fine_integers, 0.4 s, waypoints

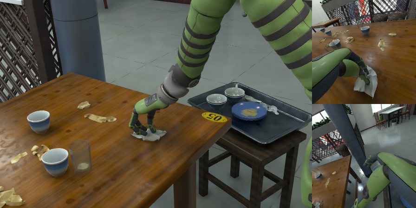R 597 -264 1029, 20 72 -66, 94 -34 -8, 118, tips 15 -28 141, 23 110 144, 6 110 144. L 617 240 776, 19 -21 -96, -73 -69 0, 12, tips 14 -28 146, 23 -54 144, 6 -56 144. Camera -35 1042 1407, 54 -70 -47, -81 -59 -5
59699,-26434,102869,-20392,-13736,-8492,11810,1507,-2774,14082,2316,11015,14384,617,11042,14376,61701,24025,77586,27567,-11839,3937,1158,1445,-2826,14639,2284,-5382,14382,573,-5586,14416

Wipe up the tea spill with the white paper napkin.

59691,-26443,102872,-20395,-13741,-8505,11810,1507,-2774,14083,2316,11015,14384,617,11042,14376,59590,25060,77077,27572,-11839,3924,1211,1405,-2812,14641,2289,-5399,14388,573,-5471,14351
